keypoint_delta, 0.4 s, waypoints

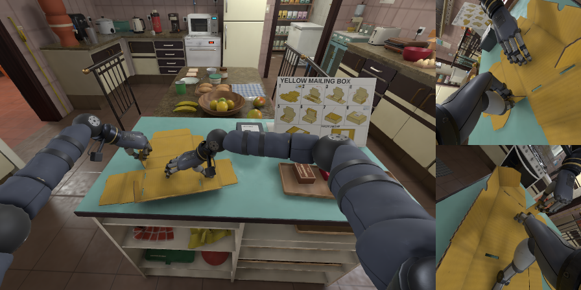R -109 541 454, -2 99 13, -100 -2 2, 96, tips 15 -37 105, 21 130 107, 4 132 107, -13 131 104, -30 124 84. L -298 488 514, -8 97 25, -95 0 -30, 0, tips 15 -38 125, 21 -51 126, 4 -53 125, -13 -53 122, -28 -50 110. Base. Head -19 40. Camera 537, 0 64 77, 100 0 0

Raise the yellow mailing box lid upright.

R499521501508497495508505495t503505505i500498501m503489506r500500500l500500499 L502501486493496511501496514t502481493i499508497m501505498r501505498l500501500 B500500500
